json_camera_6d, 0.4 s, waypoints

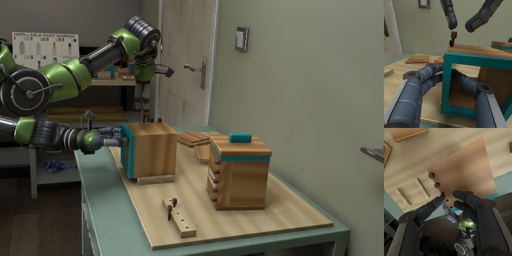R -140 -57 1204, -6 93 35, -2 35 -94, 19, tips 0 -19 145, 12 18 146, -12 18 146. L -190 27 1230, 90 -7 44, 44 29 -85, 5, tips 0 11 143, 12 -11 145, -12 -11 145. Base. Camera 1296, 6 -96 -28
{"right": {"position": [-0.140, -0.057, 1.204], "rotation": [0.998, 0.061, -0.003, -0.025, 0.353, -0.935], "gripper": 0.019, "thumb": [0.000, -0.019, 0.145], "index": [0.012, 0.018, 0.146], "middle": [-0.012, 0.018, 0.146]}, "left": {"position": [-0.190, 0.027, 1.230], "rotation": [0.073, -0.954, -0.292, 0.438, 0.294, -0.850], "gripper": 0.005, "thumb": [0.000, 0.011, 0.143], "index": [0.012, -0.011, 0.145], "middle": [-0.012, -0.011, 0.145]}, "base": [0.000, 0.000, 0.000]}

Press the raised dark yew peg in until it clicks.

{"right": {"position": [-0.141, -0.046, 1.198], "rotation": [0.997, 0.071, -0.004, -0.038, 0.481, -0.876], "gripper": 0.019, "thumb": [0.000, -0.019, 0.145], "index": [0.012, 0.017, 0.146], "middle": [-0.012, 0.018, 0.146]}, "left": {"position": [-0.190, 0.027, 1.229], "rotation": [0.073, -0.953, -0.293, 0.438, 0.294, -0.849], "gripper": 0.000, "thumb": [0.000, -0.007, 0.135], "index": [0.012, 0.007, 0.136], "middle": [-0.012, 0.006, 0.137]}, "base": [0.000, 0.000, 0.000]}
